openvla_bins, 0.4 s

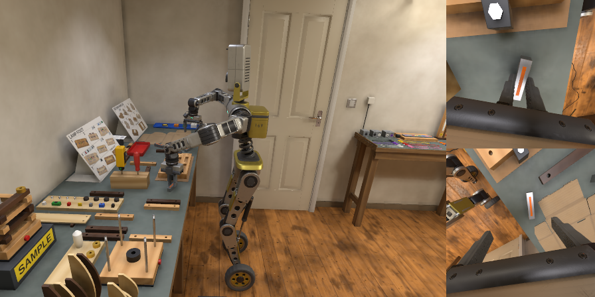R -217 -121 1960, -5 93 35, -95 -16 28, 110. L -274 192 1476, -5 93 35, 96 15 -25, 20. Base. Camera 742, 5 -93 -35

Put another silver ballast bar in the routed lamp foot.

128 128 128 128 128 128 255 129 114 123 128 128 128 22 128 128 128
